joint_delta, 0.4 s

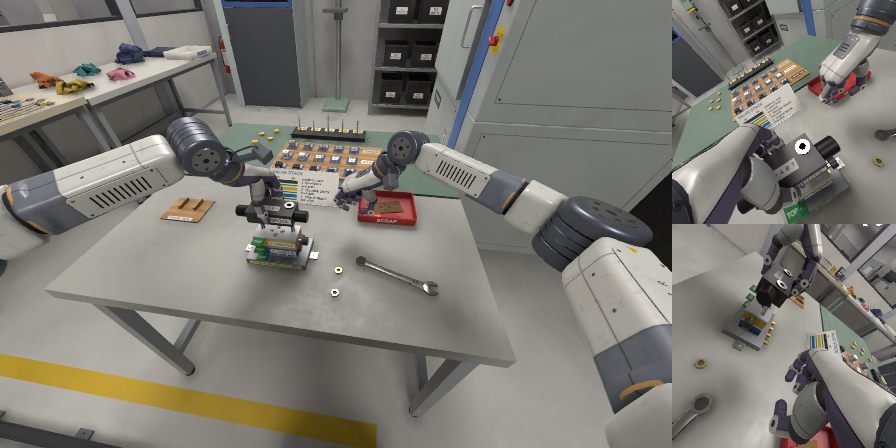R joints 80 30 -78 73 98 -62 -32, 646 -76 93, 0 0 -100, 35 94 0, 16, tips 17 26 106, 17 69 107, 6 44 74, -10 40 66, -21 39 60. L joints 88 45 -82 101 75 -66 47, 593 127 153, -12 -17 -98, -96 27 7, 50, tips 15 -16 124, 21 -81 125, 4 -80 125, -12 -79 121, -27 -78 109. Torso joints 554. Base. Head -2 43. Camera 134 -3 531, 73 -3 -68, -4 -100 0

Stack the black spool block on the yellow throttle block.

R500501500502500500501499t500500500i500499500m500500500r500500499l500500499 L492501498502492506502485t501466491i500519497m501511498r501505499l500501500
